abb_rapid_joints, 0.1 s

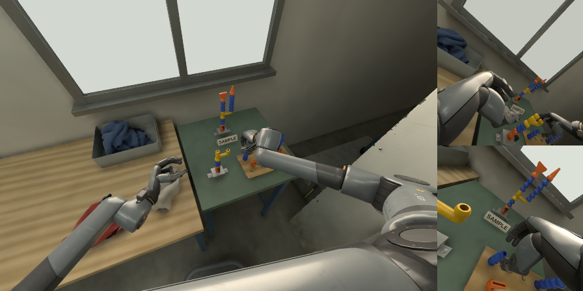R joints 25 55 -55 99 16 -46 60, 598 -234 906, 7 -2 -100, 99 8 7, 38, tips 16 19 123, 26 74 125, 6 74 125, -13 40 67. L joints -6 45 -28 108 -163 -3 -78, 488 68 995, 34 -92 -18, -94 -35 0, 33, tips 17 -22 124, 26 -72 125, 6 -72 125, -13 -40 67. Torso joints 793. Base. Head -10 51. Camera 125 -13 1542, 62 -11 -78, -17 -98 0
T_ROB_R: MoveAbsJ [24.8,55.0,-54.8,98.8,16.4,-45.6,60.2], vmax, fine, tool0;
T_ROB_R: g_MoveTo 38.3;
T_ROB_R: Set_thumb [16.4,19.0,123.1];
T_ROB_R: Set_index [26.0,73.6,124.6];
T_ROB_R: Set_middle [5.6,74.0,124.6];
T_ROB_R: Set_ring [-13.1,40.3,66.7];
T_ROB_L: MoveAbsJ [-6.2,45.1,-28.3,108.1,-162.6,-2.7,-78.0], vmax, fine, tool0;
T_ROB_L: g_MoveTo 33.1;
T_ROB_L: Set_thumb [16.5,-22.3,124.0];
T_ROB_L: Set_index [25.8,-71.9,124.6];
T_ROB_L: Set_middle [5.6,-71.8,124.5];
T_ROB_L: Set_ring [-13.1,-40.2,66.7];
Set_torso [792.6];
Set_base [0.0,0.0,0.0];
Set_head [-10.0,50.9];

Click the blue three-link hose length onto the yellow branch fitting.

T_ROB_R: MoveAbsJ [24.1,53.4,-55.1,96.8,14.5,-44.6,60.8], vmax, fine, tool0;
T_ROB_R: g_MoveTo 30.9;
T_ROB_R: Set_thumb [16.3,22.5,123.1];
T_ROB_R: Set_index [26.0,69.3,124.6];
T_ROB_R: Set_middle [5.6,69.8,124.5];
T_ROB_R: Set_ring [-13.3,40.3,66.1];
T_ROB_L: g_MoveTo 33.4;
T_ROB_L: Set_thumb [16.5,-22.0,124.0];
T_ROB_L: Set_index [25.3,-72.1,124.6];
T_ROB_L: Set_middle [5.6,-71.8,124.9];
T_ROB_L: Set_ring [-13.1,-40.2,66.8];
Set_head [-10.2,50.9];
